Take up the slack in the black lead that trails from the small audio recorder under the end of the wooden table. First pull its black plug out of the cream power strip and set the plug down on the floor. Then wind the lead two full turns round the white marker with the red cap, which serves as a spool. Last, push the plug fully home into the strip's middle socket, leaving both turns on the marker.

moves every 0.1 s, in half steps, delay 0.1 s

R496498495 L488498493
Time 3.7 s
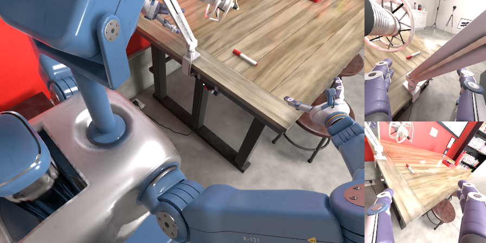C554 R603634379502529596590459510126t500425646i512574647m488574647e557576264 L497635472593533487489492401126t500575645i512426647m488426647e381592425

R502498491
L485498493499500502500
hold
hold
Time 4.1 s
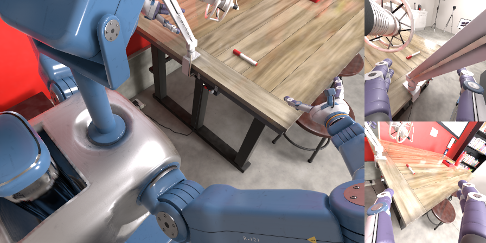C554 R603634379502529596591459510126t500425646i512574647m488574647e557576264 L497635472593534487489491401126t500575645i512426647m488426647e381592425

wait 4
R498498496t500501500i500499500m500499500 L486498495t500499500i500501500m500501500
R498500506496502502500t500512500i500488500m500488500 L479508501504502505500t500488500i500512500m500512500
R497502518492502504500 L468520508507506511500
R493504532489500504500t500511499i500489499m500489499 L457534517511508519500t500489500i500511500m500511500
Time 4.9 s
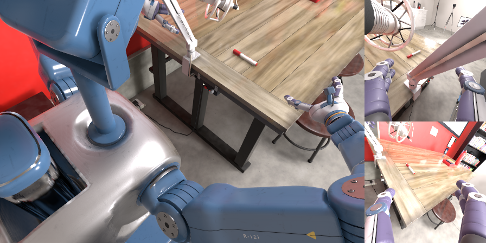C554 R603635381503531595591460511118t500431646i512567647m488567647e557575266 L496636473592536486488493401119t500569646i512433647m488433647e382592425

R490504545486500505500t500507499i500490499m500490499 L448544525513510523500t500493499i500510499m500510499
R488508551486502505500t500506500i500489500m500489500 L438552528515512527500t500494500i500511500m500511500
R484510556488502503500t500506500i500488500m500488500 L431558530517514531500t500494500i500511500m500511500
R483510558490500503500t500506500i500488499m500488499 L426560531516512532500t500494500i500512500m500512500
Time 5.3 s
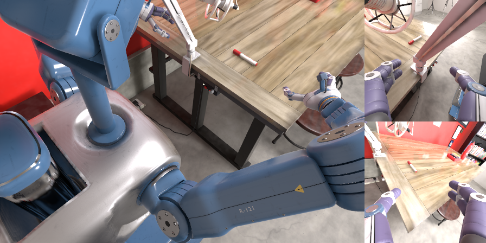C554 R601637393502541591592464514093t500442646i512552647m488552647e551567287 L484649481582555483479501402094t500558646i512447647m488447647e384593427

R485510559490500503500t500507500i500488495m500488495 L424558530514510534500t500493500i500512500m500512500
R485510559490502503500t500508500i500488490m500488490 L421558530513510535500t500492500i500512500m500512500
R485510559492502501500t500509500i500487485m500487485 L420560529512510537500t500492500i500505500m500505500
R483510558493502499500t500509497i500495493m500495493 L421558527512508537500t500491500i500505500m500505500
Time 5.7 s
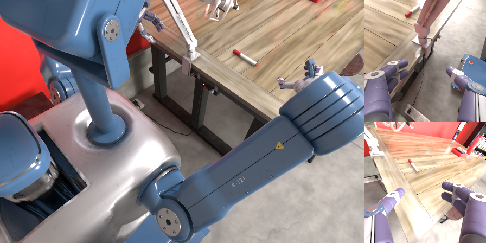C554 R598639405501548588593467516071t500450646i512538640m488538640e547566300 L471661488567572483472504404074t500551646i512459647m488459647e386594429

R485512559t500509493i500496493m500496493 L420558529512508537500t500491500i500504500m500504500
R485510559496502499500t500509489i500498497m500498497 L420556529513506535500t500491500
R486512557t500511486 L422558528515506537500t500498500i500504500m500504500
R483510558498502499500t500513494i500496498m500496498 L425558528517506536500t500485498i500514498m500514498
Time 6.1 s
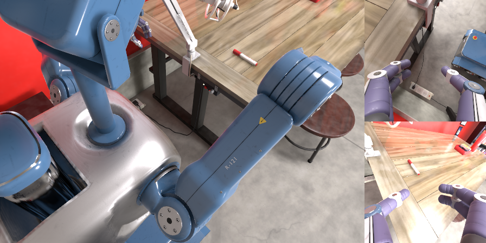C554 R595643419502552586593468517050t500464635i512531631m488531631e541569318 L453676496543589488464504407060t500540646i512463647m488463647e391596432

R485510559500502500500t500499501i500500499m500500499 L428562528517508536500t500495499i500504499m500504499
R485510559502504501500t500499499i500501500m500501500 L434562530518508532500t500484497i500510498m500510498
R485512559502504501500t500502498i500497499m500497499 L440564532521510532500t500504501i500493501m500493501
R482510559503504502500t500512495i500491497m500491497 L444562533524510531500
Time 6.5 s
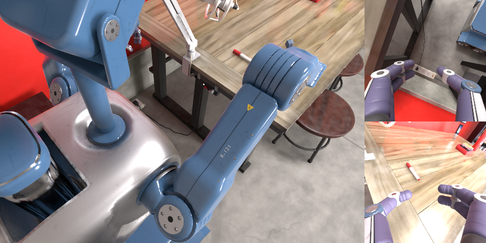C554 R592645431504552585594468515047t500466633i512531630m488531630e538572327 L440689503523597497458507410040t500529644i512472645m488472645e394598434

R482510557505506504500t500501498i500501501m500501501 L451560530526512528500
R483510555506506505500 L456558531526512525500t500504500
R482510557506506505500t500494499 L459556534526512525500
R482512557508508506500 L462552536526512525500
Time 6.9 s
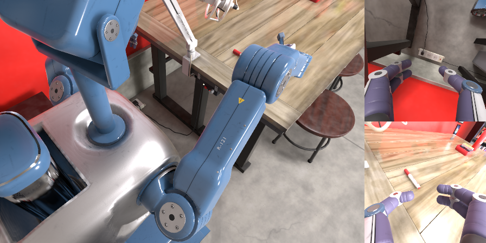C554 R590647444505550586595471511042t500470630i512529631m488529631e535579336 L431703512504599513448513416055t500537646i512464647m488464647e399602437

R482514557508508509500i500501500m500501500 L462550539526512525500
R481512551510508510500 L464542540525512527500
R479510547510508510500 L464536543526512528500
R478510538508506509500 L469528544525510527500
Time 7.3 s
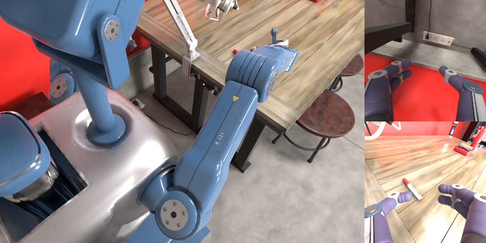C554 R586651459508545589598478503046t500468629i512531631m488531631e534590345 L422714524485593533436516425056t500537645i512464647m488464647e410609441

R480508530508506506500 L469522544524510528500
R482506519508504506500 L474516543524510528500
R484504511506502505500 L482512539523510526500
L491508531520510520500
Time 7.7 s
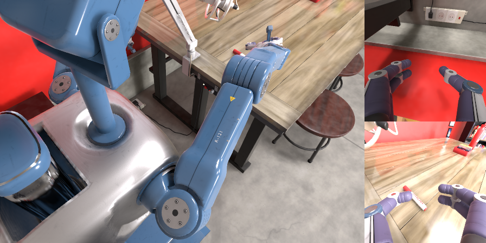C554 R584652465509542590598482499046t500468629i512531631m488531631e533594348 L418719534472584547428514432056t500537645i512464647m488464647e417616443

L496504522515508517500
R490498490500500500500 L498500516513506513500
L499498507510504510500
L497496498506502505500
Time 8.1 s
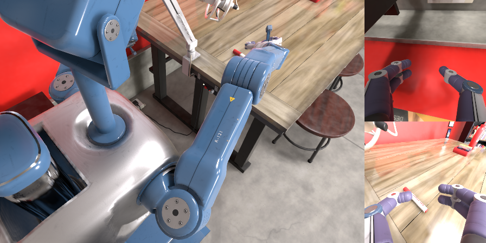C554 R584652466509541591598483498046t500468629i512531631m488531631e533596349 L418721541465575557423512438056t500537645i512464647m488464647e425625444

hold
hold
hold
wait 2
R490498487 L493492487
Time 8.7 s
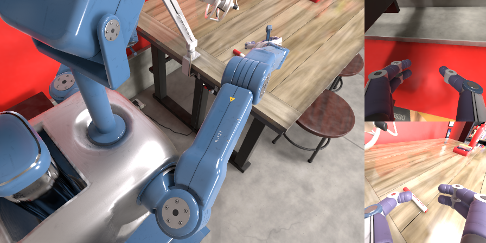C554 R584652466509542591599483498046t500468629i512531631m488531631e533596349 L418721542466574558422512438056t500537645i512464647m488464647e425625444

hold
hold
hold
R489502491
R489508491e519550508 L494502488e521534499
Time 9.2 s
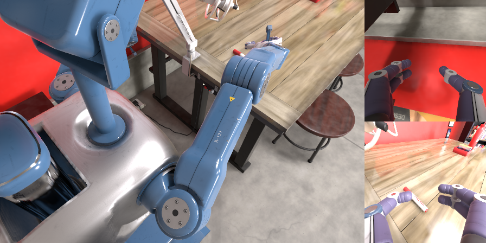C554 R584652466509542591599483498046t500468629i512531631m488531631e533595348 L417721542465574558422512438056t500537645i512464647m488464647e425625444

R490522490e519564508 L494516488e521550499
R490538490e519578508 L496532489e521566499
R492552491e521588509 L496544489e524578498
R492554491e521588509 L496548489e524580498
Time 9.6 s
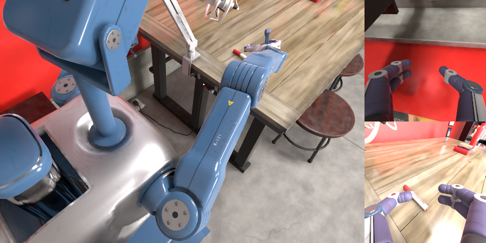C554 R584657466509542591598483498046t500468629i512531631m488531631e533600349 L417725542465574558422512438056t500537645i512464647m488464647e425630444

R492546491e521584509 L496542489e522574497
R490538490e519578508 L497532488e520566498
R490534490e518576506 L494530488e517562498
R490536490e518578506 L494530488e517562498
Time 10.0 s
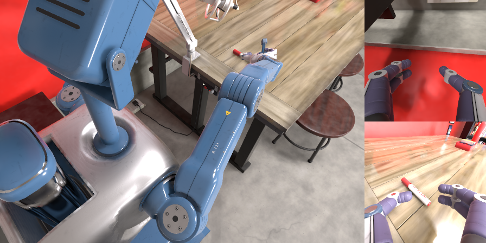C554 R584668466509542591599483498046t500468629i512531631m488531631e534611349 L418737542465574558422512438056t500537645i512464647m488464647e426642444

R492538491e518580506 L494532488e517564498
R492536491e518576506 L496530489e517562498
R490528490e516572505 L496522489e516554499
Re516558505 L496508489e514540498
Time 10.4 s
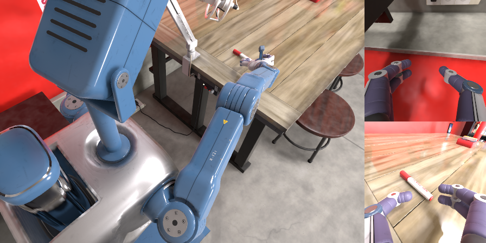C554 R584676466509542591599483498046t500468629i512531631m488531631e534620349 L417745542465574558422512438056t500537645i512464647m488464647e426650444

hold
hold
hold
hold
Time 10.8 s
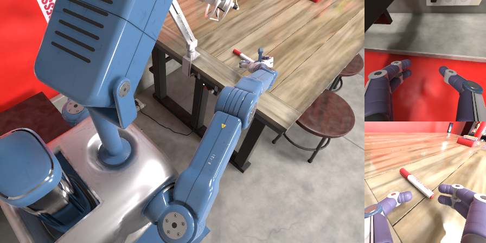C554 R584676466509541591598483498046t500468629i512531631m488531631e533620349 L417745542465574558422512438056t500537645i512464647m488464647e425650444

R493502499
R494504508503502500500
R494506518
R492508524503502500500
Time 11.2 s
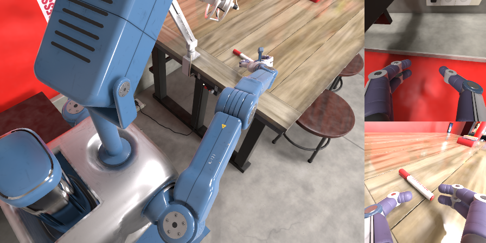C554 R584677467509541591598483497046t500468629i512531631m488531631e534622349 L417745542465574558422512438056t500537645i512464647m488464647e425650444

R493510522
R492516514501502498500
R492520501
R490520490502502501500
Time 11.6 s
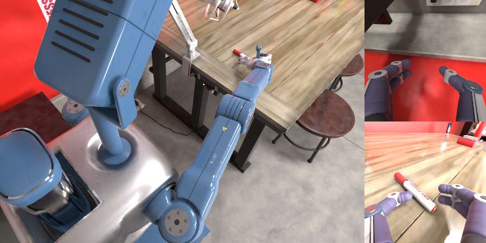C554 R585680476511541591598482496046t500468629i512531631m488531631e536636353 L418745542465574558422512438056t500537645i512464647m488464647e425650444

R489516484
R488510483
hold
hold
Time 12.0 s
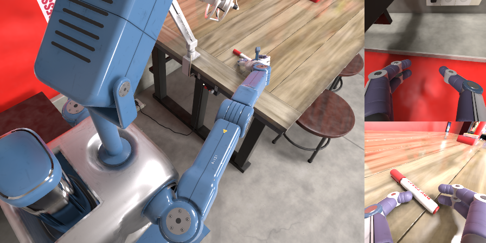C554 R585683476511540591598483495046t500468629i512531631m488531631e536639353 L417745542465574558422512438056t500537645i512464647m488464647e425650444

hold
hold
hold
Rt500508501i500494500m500494500
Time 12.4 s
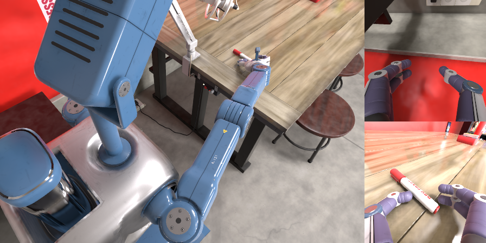C554 R585683477511540591598483495046t500468629i512531631m488531631e536639353 L417745542465574558422512438056t500537645i512464647m488464647e425650444

Rt500514501i500488500m500488500
Rt500513500i500488500m500488500
Rt500509500i500488500m500488500
Rt500506500i500494500m500494500
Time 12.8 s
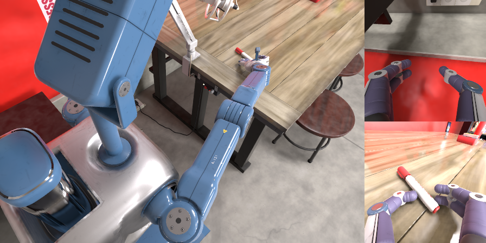C554 R585683477511540591598483495026t500479630i512522631m488522631e536639353 L418745542465574558422512438056t500537645i512464647m488464647e425650444

Rt500505500i500494500m500494500
Rt500494499i500499499m500499499
Rt500494498i500498498m500498498
Rt500499497i500495498m500494498
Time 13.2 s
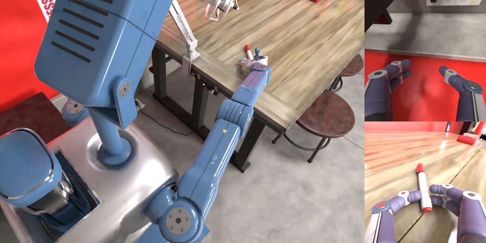C554 R585683477511540591598483495017t500481630i512515631m488516631e536639353 L418745542465574558422512438056t500537645i512464647m488464647e425650444

Rt500505497i500493498m500493498
Rt500506501i500498501m500498501
Rt500501501i500502501m500501501
Rt500501500i500502501m500499500
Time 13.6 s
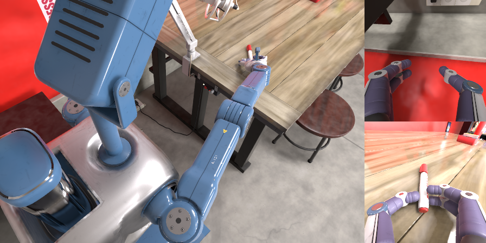C554 R585683477511540591598483495012t500482628i512510629m488512630e536639353 L418746542465574558422512438056t500537645i512464647m488464647e425650444

Rt500503498i500499499m500497498
R486498479t500501499i500499500m500498499
Rt500502500i500498500m500497499
hold
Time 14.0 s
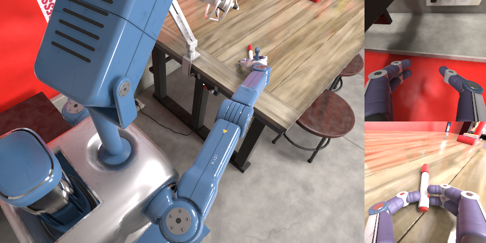C554 R585683476511540591598483495012t500483629i512511630m488512630e536638353 L418746542465574558422512438056t500537645i512464647m488464647e425650444

hold
R486498476t500503499
R483498464503500500500i500499500
R481498450
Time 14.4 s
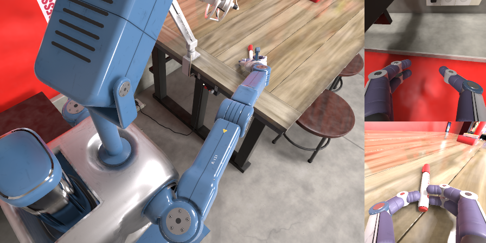C554 R585683476511540591598483495011t500483629i512510630m488512630e536635353 L418746542465574558422512438056t500537645i512464647m488464647e425650444

R481498437
R482498428m500497499
R483500421501500498500t500503499m500496499
R481500414t500504498i500499499
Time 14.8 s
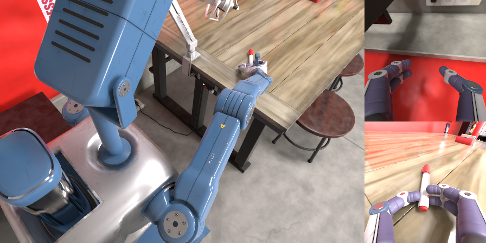C554 R583683464512539591598483494011t500483629i512509630m488512630e532619349 L417746542465574558422512438056t500537645i512464647m488464647e425650444

R481500414500500500500m500495498
R484502419t500505497i500498499
R484502422m500494497
R484502427
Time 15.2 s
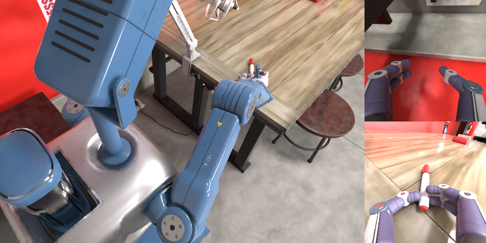C554 R581683448513538591598482493010t500483629i512509629m488512631e529609344 L417745542465574558422512438056t500537645i512464647m488464647e425650444

R485502438t500506497i500498500m500493497
R488502450
R491502463
R494502472
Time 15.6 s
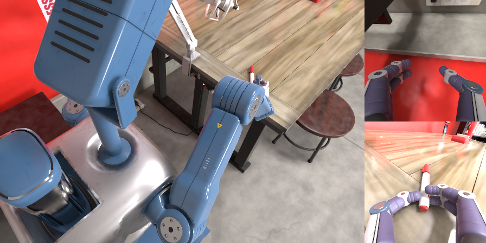C554 R579683434513538591598482494008t500484629i512507629m488513631e529602338 L417745542465574558422512438056t500537645i512464647m488464647e425650444

R494502485
hold
R496502499500500500500
hold
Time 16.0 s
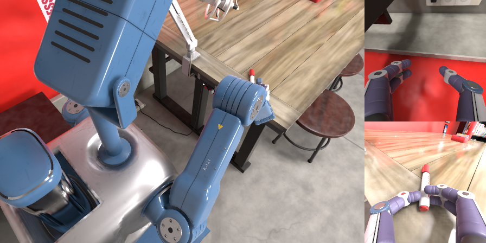C554 R579683432513538591598482494008t500484629i512506629m488513631e529601337 L417745542465574558422512438056t500537645i512464647m488464647e425650444

hold
R498498496500500500500
hold
hold
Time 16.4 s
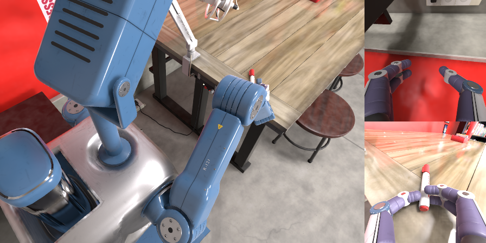C554 R579683431513538591598482493008t500484630i512506629m488513631e528601337 L417746542465574558422512438056t500537645i512464647m488464647e425650444

R497500500
Rt500504498m500494498
Rt500501499m500498499
Rt500499500i500501500m500501500
Rt500497500i500504500m500503500
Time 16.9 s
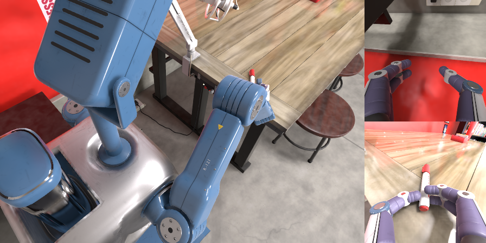C554 R579683431513538591598482493008t500484630i512506629m488513631e529601337 L417745542465574558422512438056t500537645i512464647m488464647e425650444

Rt500495500i500506500m500505500
Rt500489500i500515501m500511500
Rt500492500m500512499
Rt500497500i500510501m500510499
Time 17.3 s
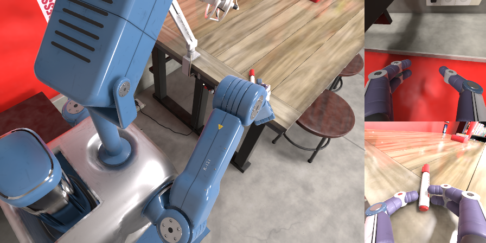C554 R579684431513538591598482493024t500476630i512515629m488520631e529601337 L417746542465574558422512438056t500537645i512464647m488464647e425650444

Ri500505501m500503500
Rm500499500
Rm500497500
hold
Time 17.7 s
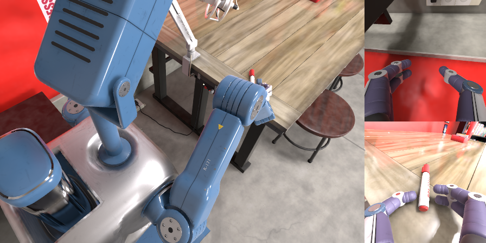C554 R579684432513538591598482493030t500476630i512522630m488524630e529601337 L418746542465574558422512438056t500537645i512464647m488464647e425650444

R496494499
R496482499
R496468499500498500500
R494462498499490494500
R494462498498480483500
